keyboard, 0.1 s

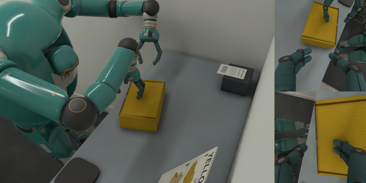R -91 661 733, -11 98 14, 97 13 -19, 68, tips 0 -43 145, 12 42 147, -12 42 146. L -3 628 901, -13 82 -56, -99 -10 8, 45, tips 0 31 145, 12 -30 146, -12 -31 147. Base. Camera 759, -6 67 74, 100 8 0

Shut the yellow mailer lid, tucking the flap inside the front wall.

L> x1
